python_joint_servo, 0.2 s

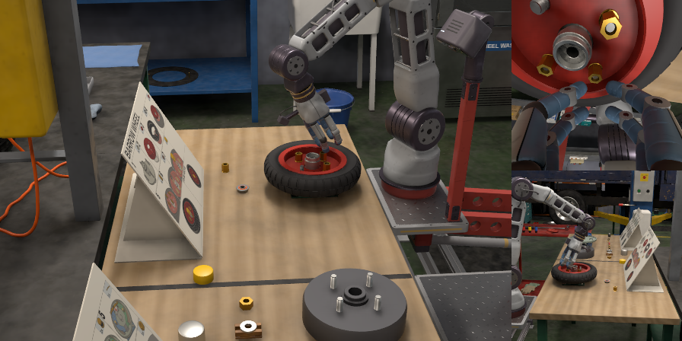R joints -24 5 118 4 83 97, 586 139 113, -43 -10 -90, 25 -97 -1, 22, tips 19 -19 146, 18 19 146, -18 19 147, -18 -19 147. Torso joints 271. Base. Camera 869 1739 866, -5 -89 -46, -100 6 -1
arm.servo_j([-0.412, 0.085, 2.067, 0.078, 1.446, 1.700])
arm.gripper.move(0.022)
arm.move_thumb(0.019, -0.019, 0.146)
arm.move_index(0.018, 0.019, 0.146)
arm.move_middle(-0.018, 0.019, 0.147)
arm.move_ring(-0.018, -0.019, 0.147)
torso.move(0.271)
base.move(0.000, 0.000, 0.000)

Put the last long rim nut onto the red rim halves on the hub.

arm.servo_j([-0.393, 0.093, 1.989, 0.017, 1.470, 1.523])
arm.gripper.move(0.031)
arm.move_thumb(0.019, -0.024, 0.146)
arm.move_index(0.018, 0.023, 0.146)
arm.move_middle(-0.018, 0.023, 0.147)
arm.move_ring(-0.018, -0.024, 0.147)
